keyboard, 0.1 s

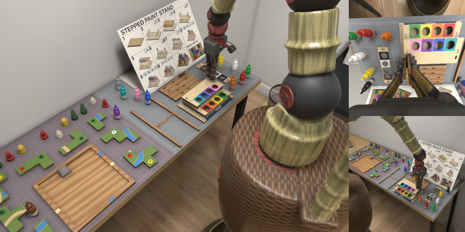R 163 840 1063, 0 100 0, -67 0 -75, 3. Base. Camera 1722, 0 72 69, 100 0 0

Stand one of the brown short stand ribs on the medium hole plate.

> f2 x3
